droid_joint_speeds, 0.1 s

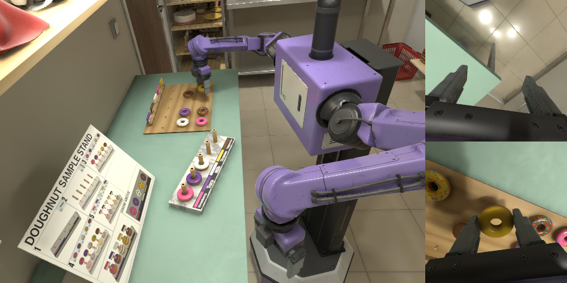R joints 144 112 42 118 -60 -126 37, 363 -479 78, 1 -1 -100, -35 94 -1, 56. L joints 31 125 146 127 89 89 -172, 334 440 171, 0 0 -100, -34 94 0, 94. Torso joints 778. Base. Camera 472 741 780, -7 -76 -65, -98 18 -10

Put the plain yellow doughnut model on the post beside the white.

[0.16, -0.58, -0.36, 0.34, 0.08, 0.53, 0.58, 0.50, 0.01, 0.01, -0.02, 0.01, 0.00, -0.01, 0.00, 0.00, 0.002, 0.000, 0.000, 0.00]
